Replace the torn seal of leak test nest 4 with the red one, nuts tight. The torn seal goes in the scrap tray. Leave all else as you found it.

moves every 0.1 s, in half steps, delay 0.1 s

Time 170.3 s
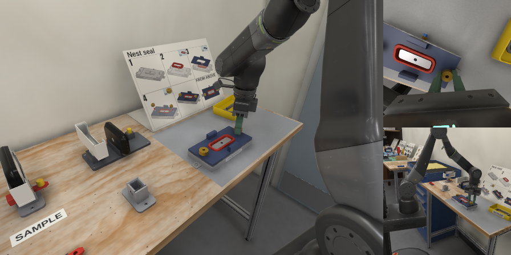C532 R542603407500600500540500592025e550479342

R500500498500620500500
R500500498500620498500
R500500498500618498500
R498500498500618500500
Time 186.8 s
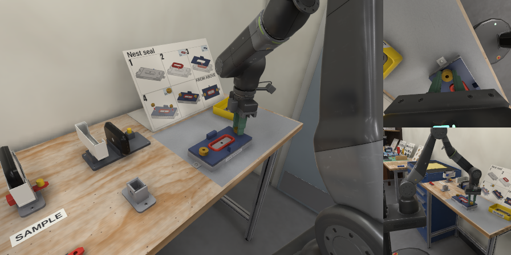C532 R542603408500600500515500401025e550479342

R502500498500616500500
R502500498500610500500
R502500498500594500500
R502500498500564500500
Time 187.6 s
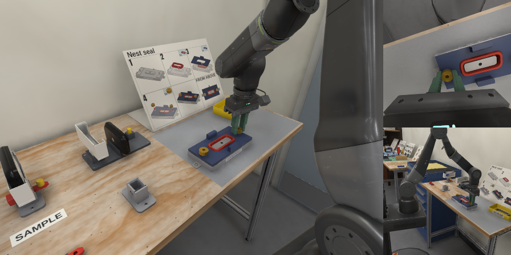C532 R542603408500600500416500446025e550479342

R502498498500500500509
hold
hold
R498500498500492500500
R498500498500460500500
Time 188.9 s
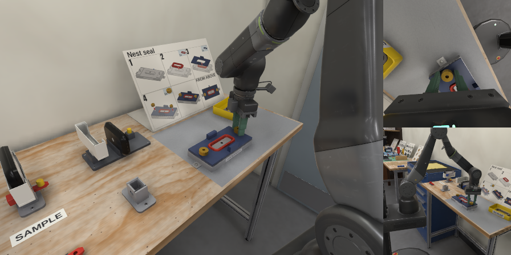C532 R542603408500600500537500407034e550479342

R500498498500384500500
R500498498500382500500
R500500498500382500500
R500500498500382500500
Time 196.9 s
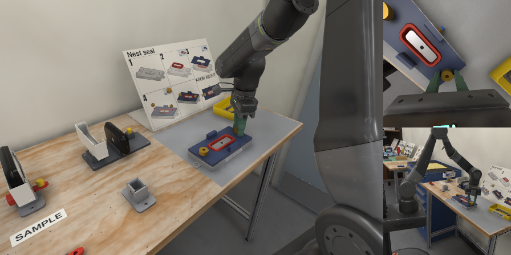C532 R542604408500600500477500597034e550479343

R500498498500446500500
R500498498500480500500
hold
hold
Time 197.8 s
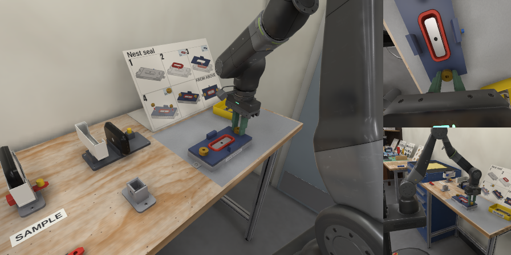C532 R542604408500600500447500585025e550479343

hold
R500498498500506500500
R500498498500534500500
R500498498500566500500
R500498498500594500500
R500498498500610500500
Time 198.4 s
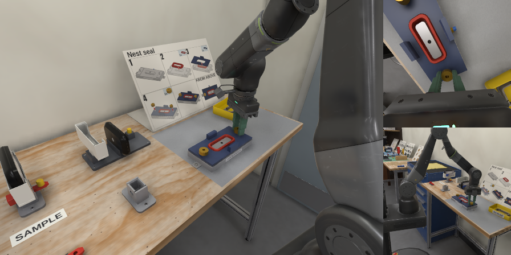C532 R542604408500600500463500593025e550479343

R500498498500616500500
R500498498500618498500
R500498498500618498500
R500498498500616500500
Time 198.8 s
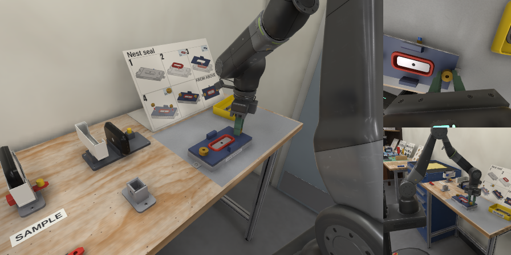C532 R542604407500600500553500585025e550479343

R500498500500616500500
R500498500500618500500
R500498500500618500500
R500498500500618500500
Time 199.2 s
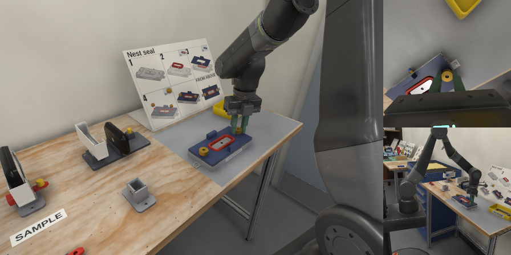C532 R542604407500600500599500513025e550479343

R502498500500618500500
R502498500500618500500
R502498498500618500500
R502498498500618500500
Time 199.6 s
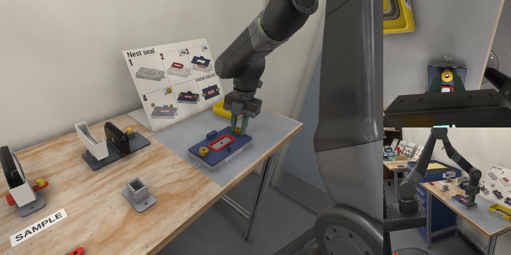C532 R542604407500600500572500431025e550479343

R502498498500618500500
R502498498500618500500
R502498498500618500500
R502498498500614500500
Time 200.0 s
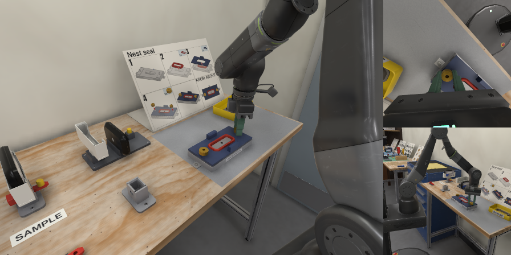C532 R542604408500600500491500400025e550479343

R502498498500602500500
R502498498500586500500
R500498498500554500500
R500498498500522500500
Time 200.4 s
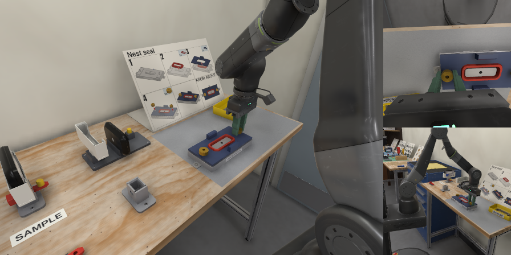C532 R542604407500600500426500432027e550479343

hold
hold
R500498498500502500510
R500498498500502500509
hold
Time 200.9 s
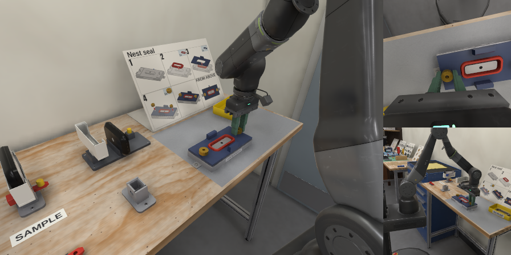C532 R542604407500600500421500439027e550479343

hold
hold
hold
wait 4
R500470498500500500540
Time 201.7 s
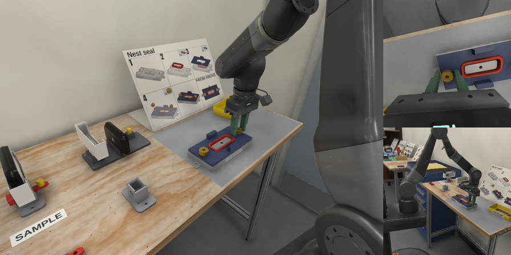C532 R542604407500600500420500439036e550479343

R500438498500500500540
R503410494502500500540
R504398487500500500540
R505398470500500500540
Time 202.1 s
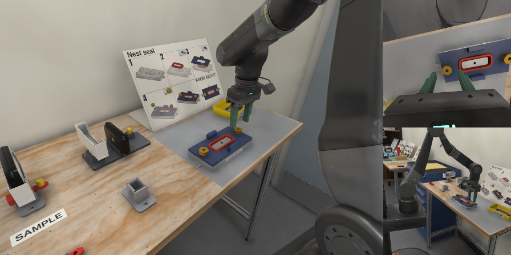C532 R542592407499600500420500439063e553476335

R508410455500500500534
R512440447
R513472452
R507492471
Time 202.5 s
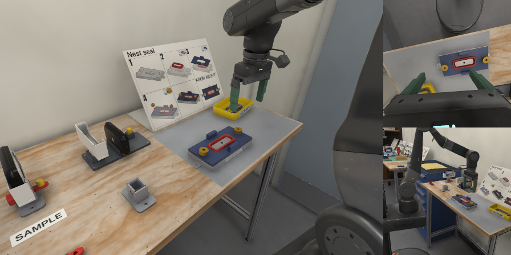C532 R544574399499600501420500439110e558470319

R502498490
hold
hold
hold
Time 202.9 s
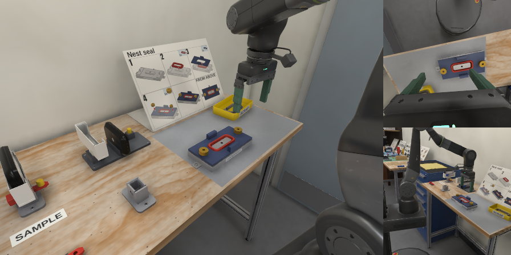C532 R545573395499600500420500439110e560469316

hold
hold
hold
hold
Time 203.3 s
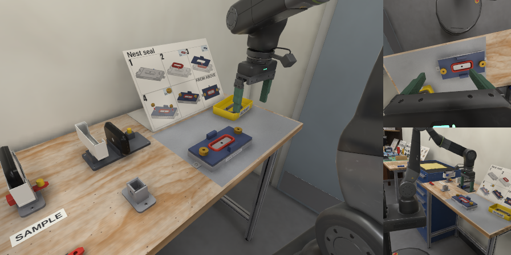C532 R545573395499600500420500439110e560469316

hold
hold
hold
hold
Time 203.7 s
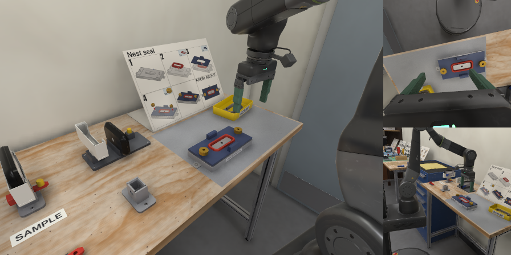C532 R545573395499600500420500439110e560469316

done
